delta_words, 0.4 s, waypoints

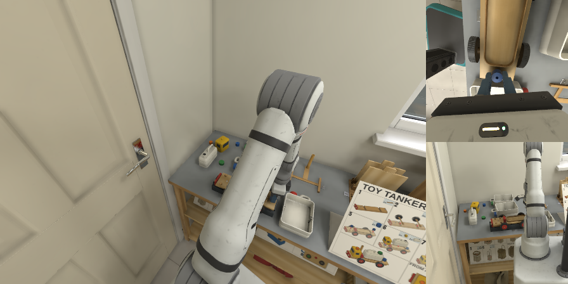R 263 689 471, 0 100 0, 29 0 96, 24. Base. Head -51 39. Camera 1534, 0 63 78, 100 0 0

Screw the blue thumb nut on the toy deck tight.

R near 1 cw 51 close 8 B500500500
